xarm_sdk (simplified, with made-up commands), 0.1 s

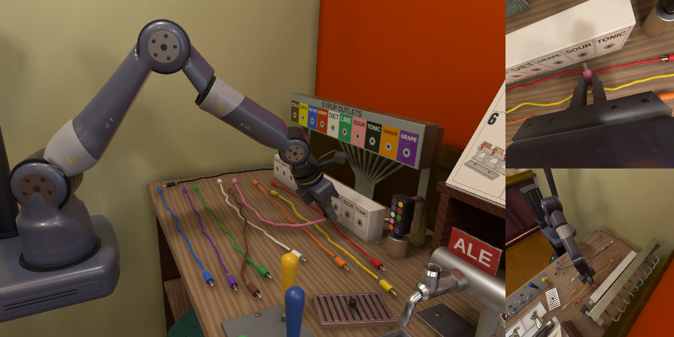R 679 -138 931, 51 -1 -86, -2 -100 0, 13. Base. Camera 164 -813 1335, 38 86 -32, 91 -41 0
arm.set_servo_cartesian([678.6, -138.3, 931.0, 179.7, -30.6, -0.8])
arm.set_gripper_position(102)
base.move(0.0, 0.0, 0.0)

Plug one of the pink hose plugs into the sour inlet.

arm.set_servo_cartesian([681.5, -137.5, 932.6, 180.0, -30.7, -0.6])
arm.set_gripper_position(0)
base.move(0.1, 0.0, 0.0)
